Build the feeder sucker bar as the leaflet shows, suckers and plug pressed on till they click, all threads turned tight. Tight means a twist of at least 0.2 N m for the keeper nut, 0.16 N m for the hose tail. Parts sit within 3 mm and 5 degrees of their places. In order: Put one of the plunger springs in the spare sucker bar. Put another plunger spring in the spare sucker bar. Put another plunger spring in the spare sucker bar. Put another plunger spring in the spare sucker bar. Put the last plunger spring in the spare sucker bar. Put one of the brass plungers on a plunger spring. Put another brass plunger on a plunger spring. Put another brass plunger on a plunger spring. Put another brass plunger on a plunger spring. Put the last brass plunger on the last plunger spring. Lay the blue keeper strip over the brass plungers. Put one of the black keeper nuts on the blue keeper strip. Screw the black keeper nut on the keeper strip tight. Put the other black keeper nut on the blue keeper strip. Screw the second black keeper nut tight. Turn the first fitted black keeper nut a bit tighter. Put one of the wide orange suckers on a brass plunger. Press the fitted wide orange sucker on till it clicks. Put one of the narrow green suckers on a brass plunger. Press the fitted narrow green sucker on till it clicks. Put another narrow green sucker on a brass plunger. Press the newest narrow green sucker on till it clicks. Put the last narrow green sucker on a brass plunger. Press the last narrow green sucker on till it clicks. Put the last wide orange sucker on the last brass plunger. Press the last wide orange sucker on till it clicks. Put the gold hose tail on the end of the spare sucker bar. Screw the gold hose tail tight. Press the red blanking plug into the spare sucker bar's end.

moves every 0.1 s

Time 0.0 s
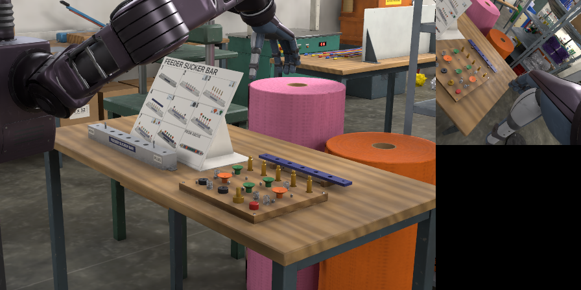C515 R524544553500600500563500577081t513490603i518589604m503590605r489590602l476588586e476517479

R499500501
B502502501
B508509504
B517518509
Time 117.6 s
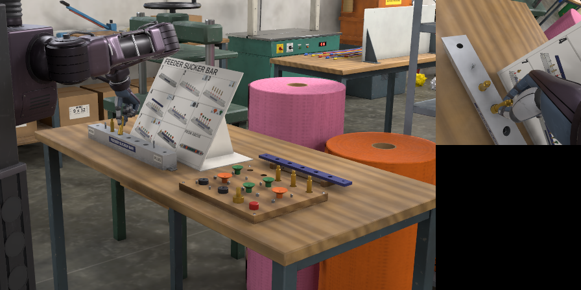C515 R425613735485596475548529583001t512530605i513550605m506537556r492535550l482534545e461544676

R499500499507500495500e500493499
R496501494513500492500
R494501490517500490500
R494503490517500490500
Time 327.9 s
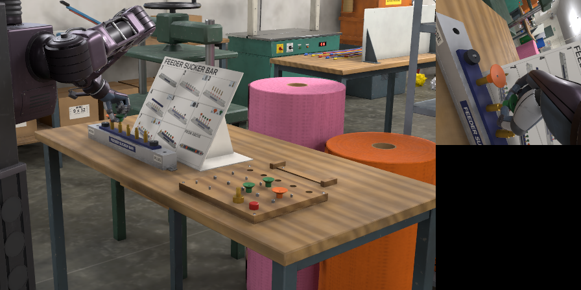C515 R425613734535593490549491587005t515525591i516547592m506538554r492536548l482535543e444534685

hold
R499499499t501505498i500495497
R499498499m500500501r500500501l500499501
Ri500495498m500499502
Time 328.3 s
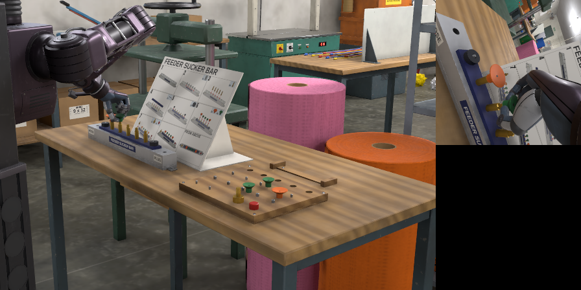C515 R425612734535593490549491587005t515525591i515547592m506538554r492536548l482534544e444534685

R499499500r500499502
hold
hold
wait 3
R500500498
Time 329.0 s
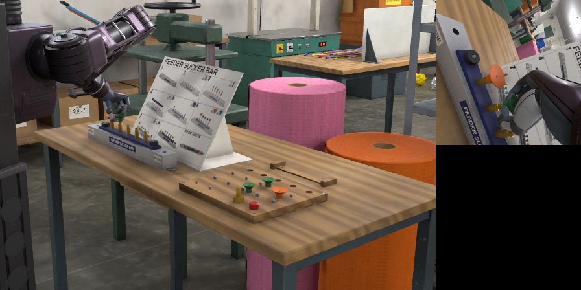C515 R425612734535593490549491587005t515525591i515547592m506537555r492535550l481534544e444534685

hold
hold
R499499499
hold
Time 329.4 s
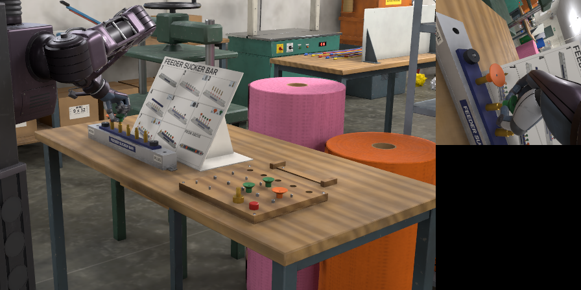C515 R425612733535593490549491587005t515525591i515547592m506537555r492535550l481534544e444534685

hold
hold
hold
hold
hold
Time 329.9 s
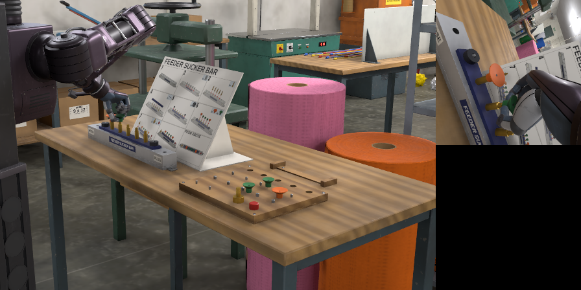C515 R425612733535593490549491587005t515525591i515547592m506537555r492535550l481534544e444534685

R499500500499500499500
R499500500496500499500
R499500500496500499500
R498501499497500499500
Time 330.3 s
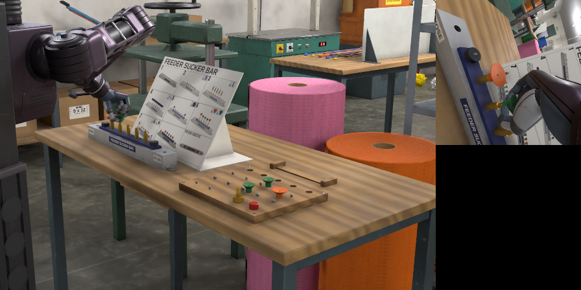C515 R425612733536592487549494587005t515525591i515547592m506537555r492535550l481534544e444534685

R499501499
R499502499
hold
R499503500t499505498i501494496m500500501l501500501
